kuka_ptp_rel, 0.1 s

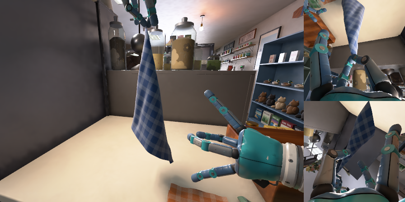R joints 32 44 -58 119 -4 -12 -22, 422 -16 180, 49 87 -8, -83 49 26, 28, tips 0 -21 123, 90 0 114, 0 21 123, -96 0 109. L joints 150 49 -129 98 -46 51 173, 488 125 438, 41 -13 -90, -44 84 -32, 0, tips 0 -1 122, 75 0 122, 0 -8 126, -83 0 119. Torso joints 527. Base. Head 14 14. Camera 167 23 321, 94 24 -25, 25 -97 0

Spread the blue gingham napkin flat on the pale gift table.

R: PTP_REL {A1 0.05, A2 -0.04, A3 -0.03, A4 -0.03, A5 0.02, A6 -0.04, A7 -0.01}
R: GRIP(28.2)
L: PTP_REL {A1 -0.04, A2 0.06, A3 0.00, A4 0.01, A5 -0.03, A6 0.00, A7 -0.03}
